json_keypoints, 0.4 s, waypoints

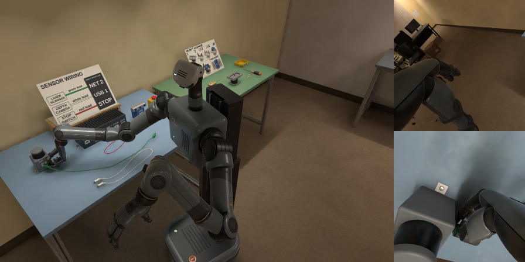R 726 -488 50, 91 16 -37, -39 10 -92, 5, tips 15 37 123, 25 60 125, 6 58 125, -13 42 58. L 497 347 342, 0 0 -100, -100 0 0, 96, tips 17 13 122, 29 -106 123, 6 -107 125, -18 -107 121. Base. Camera 572 870 1091, -42 -68 -60, -85 52 0
{"right": {"points": [616.5, -506.6, 94.7, 731.2, -488.9, 61.5, 721.3, -486.4, 38.3], "thumb": [14.8, 37.4, 123.3], "index": [24.7, 60.5, 125.3], "middle": [5.6, 58.0, 125.4], "ring": [-13.5, 42.3, 57.7]}, "left": {"points": [496.8, 347.2, 461.6, 438.7, 347.2, 341.7, 554.7, 347.2, 341.6], "thumb": [16.8, 12.6, 122.0], "index": [29.1, -106.0, 123.5], "middle": [5.6, -106.9, 124.6], "ring": [-18.0, -107.0, 121.0]}, "base": [0.0, 0.0, 0.000]}

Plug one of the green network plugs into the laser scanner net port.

{"right": {"points": [620.1, -506.9, 107.4, 735.8, -490.5, 72.1, 714.2, -487.5, 32.1], "thumb": [17.0, 26.0, 123.3], "index": [25.2, 66.1, 124.2], "middle": [5.6, 67.1, 124.4], "ring": [-13.3, 40.2, 66.7]}, "left": {"points": [497.0, 347.0, 461.5, 438.9, 346.9, 341.5, 554.9, 346.9, 341.4]}, "base": [0.0, 0.0, 0.002]}
